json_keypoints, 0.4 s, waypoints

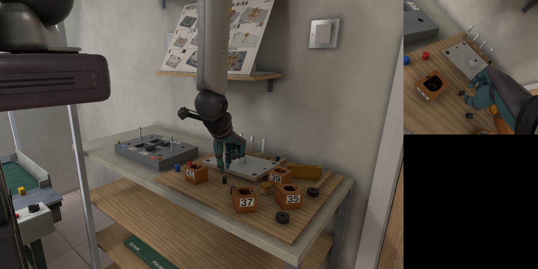R 469 -36 65, 0 0 -100, 93 37 0, 11, tips 15 29 124, 15 65 125, 6 43 74, -10 40 66, -21 39 59. Base. Camera -9 -557 380, 58 76 -29, 80 -60 -1
{"arm": {"points": [469.5, -36.2, 185.2, 455.0, -41.8, 65.2, 483.6, -30.5, 65.2], "thumb": [14.8, 28.6, 124.2], "index": [15.4, 65.2, 125.5], "middle": [6.2, 43.4, 74.1], "ring": [-10.0, 40.2, 65.8], "little": [-21.4, 39.2, 59.4]}, "base": [0.0, 0.0, 0.000]}

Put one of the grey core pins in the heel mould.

{"arm": {"points": [469.5, -35.1, 152.3, 455.0, -40.6, 32.4, 483.6, -29.4, 32.3], "thumb": [15.3, 28.3, 124.9], "index": [15.2, 65.7, 125.5], "middle": [6.1, 43.4, 73.8], "little": [-21.1, 39.2, 59.5]}, "base": [-0.1, -0.2, 0.000]}
